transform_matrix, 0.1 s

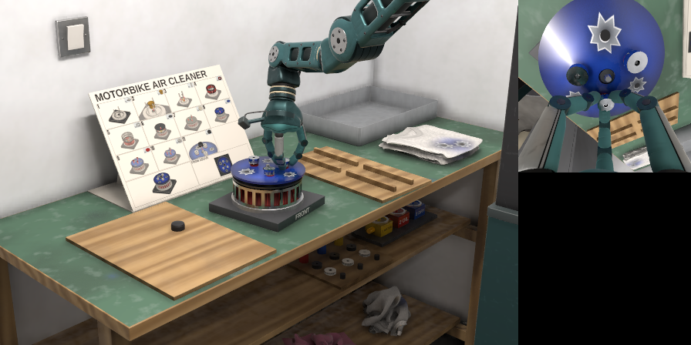R 548 -122 919, 8 -16 -98, 48 -86 18, 18, tips 0 -16 151, 15 9 152, -16 9 153. Base. Camera -537 1197 1541, 62 -70 -36, -75 -66 0
matrix: 0.874 0.479 0.078 0.548 0.485 -0.860 -0.161 -0.122 -0.010 0.178 -0.984 0.919; gripper: 0.018; thumb: 0.000 -0.016 0.151; index: 0.015 0.009 0.152; middle: -0.016 0.009 0.153
base: 0.000 0.000 0.000

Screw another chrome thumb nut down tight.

matrix: 1.000 -0.012 -0.005 0.547 -0.013 -0.985 -0.174 -0.122 -0.002 0.174 -0.985 0.919; gripper: 0.003; thumb: 0.000 0.000 0.143; index: -0.007 -0.004 0.138; middle: 0.008 -0.005 0.138
